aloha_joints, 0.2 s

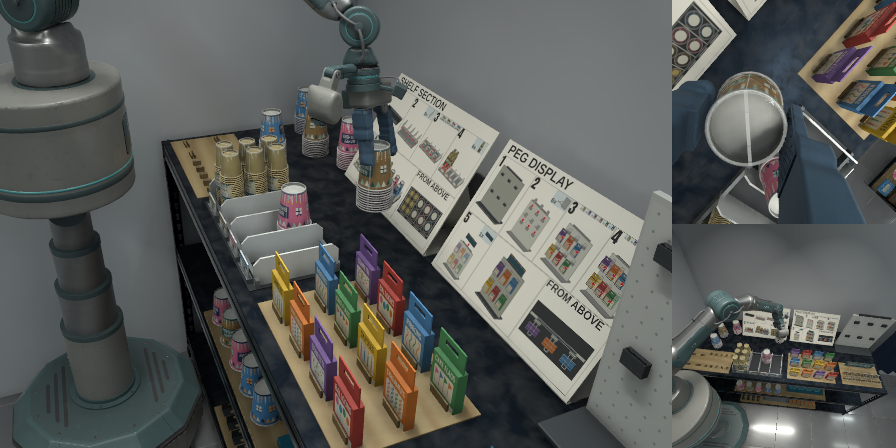R joints 38 57 68 -16 46 -145, 582 -488 225, 0 -25 -97, -89 -45 11, 57. Torso joints 368. Base. Camera 80 -1509 746, 34 79 -51, 92 -38 2
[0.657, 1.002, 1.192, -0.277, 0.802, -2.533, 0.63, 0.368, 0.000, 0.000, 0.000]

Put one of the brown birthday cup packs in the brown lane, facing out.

[0.637, 0.821, 1.454, -0.296, 0.745, -2.471, 0.62, 0.368, 0.000, 0.000, 0.000]
